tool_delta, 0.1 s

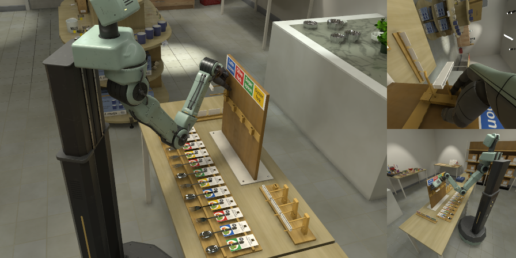R 186 871 1713, 66 72 22, -28 -4 96, 22, tips 20 28 148, 20 84 149, 8 53 83, -14 50 74. Base. Camera 1201, 1 55 83, 100 -2 0

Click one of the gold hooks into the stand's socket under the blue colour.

R496501498500500499496t500507499i500495499m500499505r500499505 B500500500
